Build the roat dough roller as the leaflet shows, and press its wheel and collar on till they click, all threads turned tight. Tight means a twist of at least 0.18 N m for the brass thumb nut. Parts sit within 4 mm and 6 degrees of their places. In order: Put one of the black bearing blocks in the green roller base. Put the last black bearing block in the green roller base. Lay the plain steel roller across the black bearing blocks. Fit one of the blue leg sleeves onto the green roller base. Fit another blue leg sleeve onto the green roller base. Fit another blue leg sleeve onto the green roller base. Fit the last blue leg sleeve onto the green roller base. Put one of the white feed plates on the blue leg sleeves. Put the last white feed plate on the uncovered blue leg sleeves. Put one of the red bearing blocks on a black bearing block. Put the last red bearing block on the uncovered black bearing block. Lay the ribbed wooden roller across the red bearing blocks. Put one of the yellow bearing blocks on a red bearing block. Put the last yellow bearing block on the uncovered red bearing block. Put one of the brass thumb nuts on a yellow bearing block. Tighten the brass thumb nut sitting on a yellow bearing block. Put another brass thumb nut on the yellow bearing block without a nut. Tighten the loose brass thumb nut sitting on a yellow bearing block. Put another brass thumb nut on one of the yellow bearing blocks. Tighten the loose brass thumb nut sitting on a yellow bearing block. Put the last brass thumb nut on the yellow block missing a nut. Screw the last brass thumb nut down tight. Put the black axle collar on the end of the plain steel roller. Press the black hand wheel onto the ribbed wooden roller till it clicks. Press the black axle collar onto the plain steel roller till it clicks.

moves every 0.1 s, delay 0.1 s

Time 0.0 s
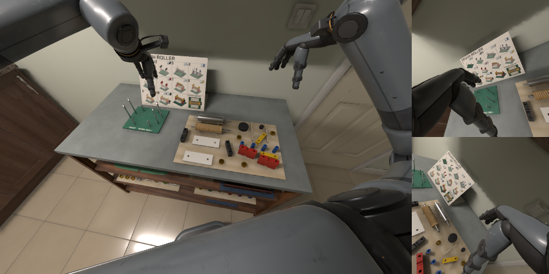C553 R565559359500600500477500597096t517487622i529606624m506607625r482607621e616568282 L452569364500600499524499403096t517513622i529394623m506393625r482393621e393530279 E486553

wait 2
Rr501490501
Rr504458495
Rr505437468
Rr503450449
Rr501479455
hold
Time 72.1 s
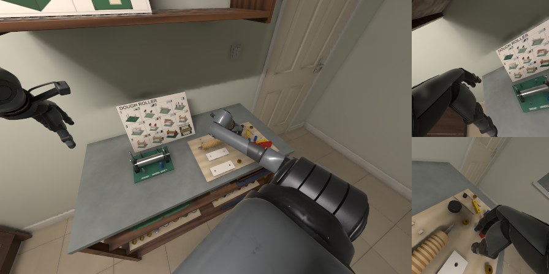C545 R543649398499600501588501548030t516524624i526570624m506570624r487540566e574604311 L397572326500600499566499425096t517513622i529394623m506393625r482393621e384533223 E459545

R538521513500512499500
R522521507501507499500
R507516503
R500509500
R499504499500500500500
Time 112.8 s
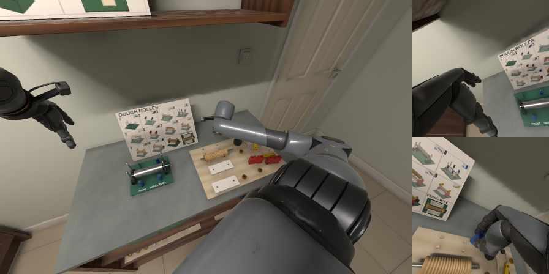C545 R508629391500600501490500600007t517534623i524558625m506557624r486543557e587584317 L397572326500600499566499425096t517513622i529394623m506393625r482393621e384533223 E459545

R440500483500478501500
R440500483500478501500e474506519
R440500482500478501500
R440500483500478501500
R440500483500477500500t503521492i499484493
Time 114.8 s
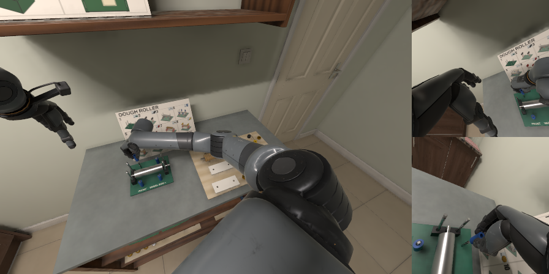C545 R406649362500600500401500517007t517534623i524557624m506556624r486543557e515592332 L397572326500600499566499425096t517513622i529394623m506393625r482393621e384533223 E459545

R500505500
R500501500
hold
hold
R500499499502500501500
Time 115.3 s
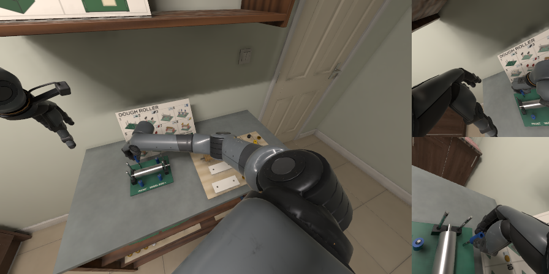C545 R406651362500600500401500517007t517534623i524557624m506556624r486543557e515593331 L397572326500600499566499425096t517513622i529394623m506393625r482393621e384533223 E459545

R499500498503500502500
R499504499502500502500
R500507500
R500507500
R500507500
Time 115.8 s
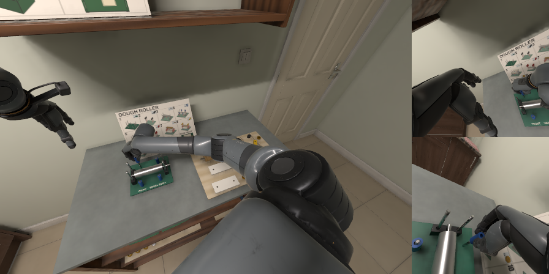C545 R406653362497600502402497517007t517534623i524557624m506556624r486543557e516595331 L397572326500600499566499425096t517513622i529394623m506393625r482393621e384533223 E459545

R500507500
R500507500
hold
R501501500
hold
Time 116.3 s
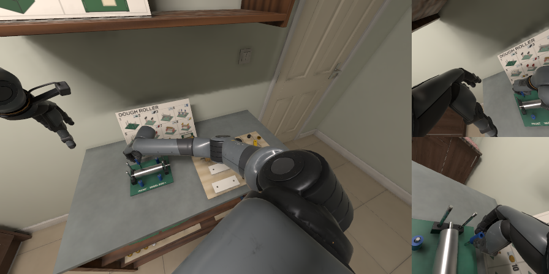C545 R406656362498600502402497517007t517534623i524557624m506556624r486543557e515596330 L397572326500600499566499425096t517513622i529394623m506393625r482393621e384533223 E459545

hold
R500504500
R500510500
R500518499
R500522500
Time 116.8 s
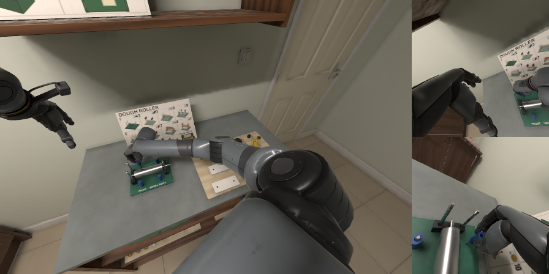C545 R406659362498600502402497517007t517534623i524557624m506556624r486543557e515596329 L397572326500600499566499425096t517513622i529394623m506393625r482393621e384533223 E459545

R500519500
R501513500
R501508499
R501505500
hold
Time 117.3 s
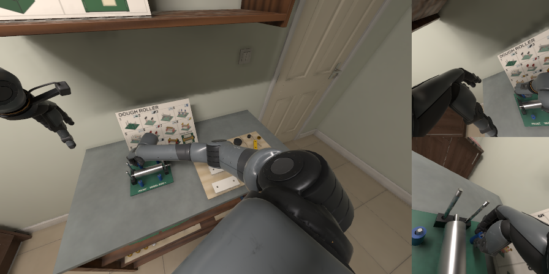C545 R406667362497600502402497517007t517534623i524558624m506556624r486543557e512598326 L397572326500600499566499425096t517513622i529394623m506393625r482393621e384533223 E459545

R500501500
hold
Rm500489495
Rt503516495i499488496m500492497
Rt501506499i500496499m500497499
Rt500499500i500501500m500501500
Rt500499500
Rt500499499i500501499m500502499
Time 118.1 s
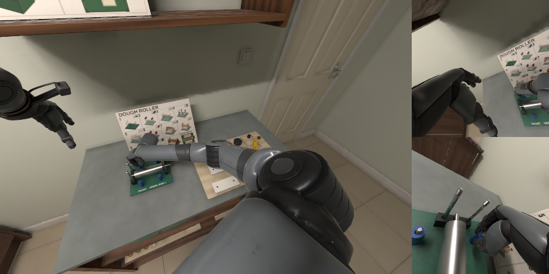C545 R406667362498600502402497517010t517532623i525559625m506558625r486543557e512598326 L397572326500600499566499425096t517513622i529394623m506393625r482393621e384533223 E459545

Rt500498500i500502500m500502500
Rt500495500i501507500m500508500r500499501
Rt500494501i501508500m500509500r500499505
Rt500497501i500505500m500506500r500498506
Ri500501500m500502500r500498506
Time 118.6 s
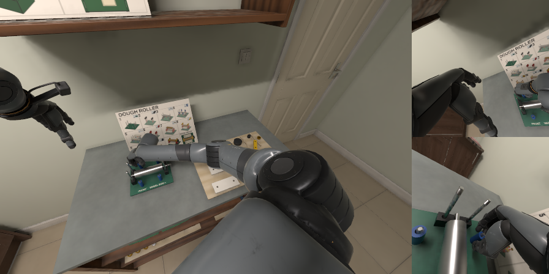C545 R406667362498600502402497517024t517526623i525567625m506566624r487542560e512598326 L397572326500600499566499425096t517513622i529394623m506393625r482393621e384533223 E459545

Rt500501500r500499505
hold
Rr500500502
hold
hold
R501492500
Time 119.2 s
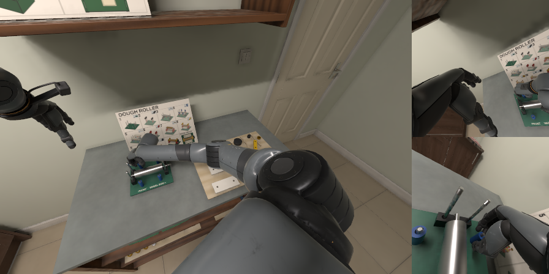C545 R406667362498600502402497517024t517527624i525567625m506567625r487540566e512598326 L397572326500600499566499425096t517513622i529394623m506393625r482393621e384533223 E459545

R501482500
R500469501
R500461500
R500472500
R500490500
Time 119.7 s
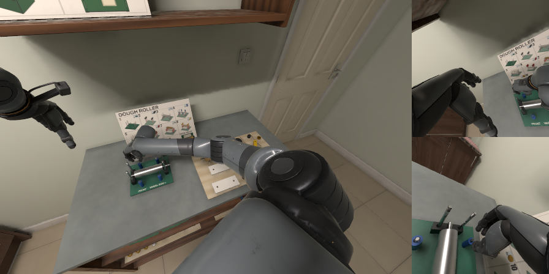C545 R406653362497600503402497517023t517527624i525567625m506567625r487540566e516595330 L397572326500600499566499425096t517513622i529394623m506393625r482393621e384533223 E459545

hold
hold
hold
hold
R501476499t500494500i501506500m500505500
R505456500500498500500t500489500i501511500m500511500
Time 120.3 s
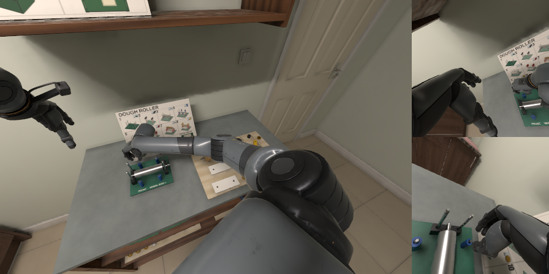C545 R406653362498600502402497517023t517527624i525567625m506567625r487540566e516595330 L397572326500600499566499425096t517513622i529394623m506393625r482393621e384533223 E459545

R522456501500489499500t500484500i501516500m500516500e525482519
R541469501500480499500t500484500i501516500m500516500e539482519
R554484502500474499500
R561496501499471499500
R564501501499469499500i500501500
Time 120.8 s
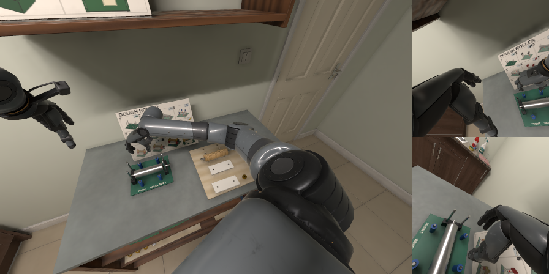C545 R421635363497600503400498492063t517508624i527587625m506587625r487540566e532587338 L397572326500600499566499425096t517513622i529394623m506393625r482393621e384533223 E459545

R563503501499468499500
R563505501499468499500
R563507501499469499500
R563510501500469498500
R563512501500469498500
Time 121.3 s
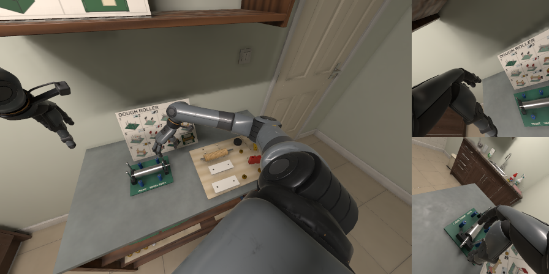C545 R455636363497600502422499438066t517505624i527588625m506588625r487540566e552582339 L397572326500600499566499425096t517513622i529394623m506393625r482393621e384533223 E459545

R563513501499468498500
R562512502499468498500
R562513502499469498500
R563514501499469499500
R563514500500469499500
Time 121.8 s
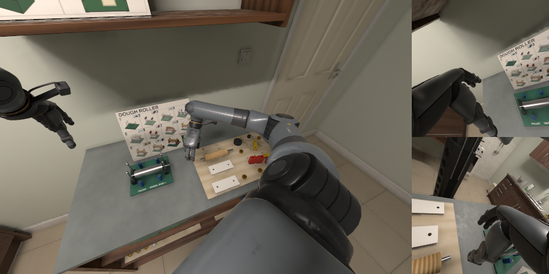C545 R489643363498600501470500405066t517505624i527588625m506588625r487540566e563578336 L397572326500600499566499425096t517513622i529394623m506393625r482393621e384533223 E459545

R562514500500469498500e519487495
R560517501500470498500
R555521501500473498500
R540531500500480499500
R524538500499488499500
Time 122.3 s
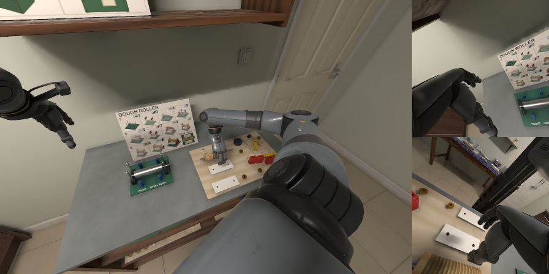C545 R520651364499600501524501403066t517505624i527588625m506588625r487540566e573573333 L397572326500600499566499425096t517513622i529394623m506393625r482393621e384533223 E459545

R511532500500495499500
R503520500
R500510500
R500504499500500500500
hold
